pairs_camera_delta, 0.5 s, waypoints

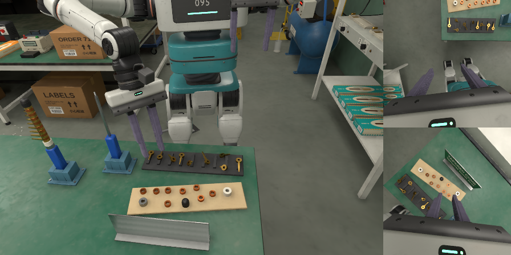R -99 53 613, 19 89 41, -86 35 -36, 33. L 178 -249 744, 5 78 62, -100 5 2, 88. Base. Camera 590, -6 -79 -62

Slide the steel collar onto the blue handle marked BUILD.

R: position x=-8 y=+32 z=+10 rotation rx=-1.4 ry=+27.5 rz=+20.6 grip=-1 | L: position x=-54 y=+166 z=-35 rotation rx=+6.7 ry=-18.1 rz=+5.0 grip=-59 | base forward=+0 left=+0 turn_left=+0.0
